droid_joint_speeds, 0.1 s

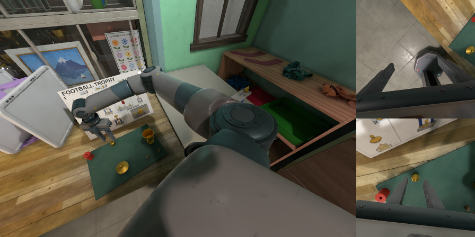R joints 77 26 -95 84 -100 78 112, 655 -126 76, 0 0 -100, -79 -62 0, 45. L joints 109 72 -83 130 -69 105 -96, 410 367 395, 0 0 -100, 37 -93 0, 128. Torso joints 845. Base. Head -55 50. Camera 100 -62 707, 37 -53 -76, -82 -57 0

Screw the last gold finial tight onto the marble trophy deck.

[-0.15, -0.05, -0.05, -0.15, -0.10, -0.14, -0.06, 0.65, 0.00, 0.00, 0.00, 0.00, 0.00, 0.00, 0.00, 0.00, 0.000, 0.000, 0.000, 0.00, 0.00, 0.00]
